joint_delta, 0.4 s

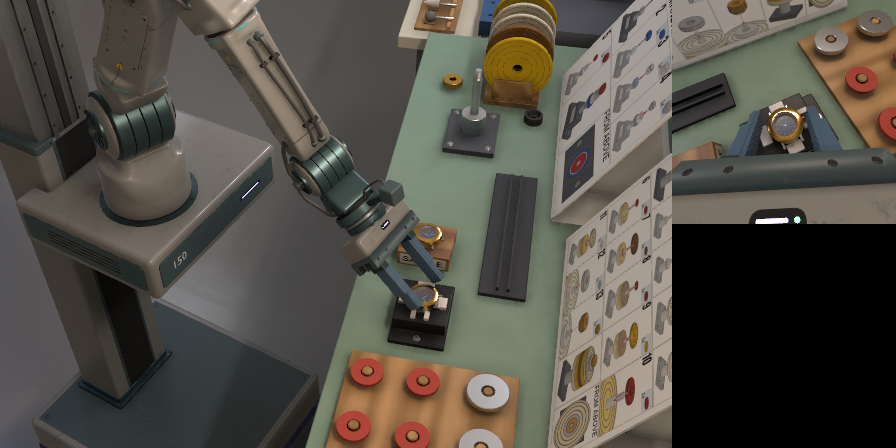R joints 23 22 25 134 21 -24 157, 580 -12 939, 75 -4 -66, -6 -100 -1, 50. Torso joints 491. Camera 904 -754 1823, -39 62 -69, 86 51 -2

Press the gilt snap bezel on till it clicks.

R501487500498504515498500
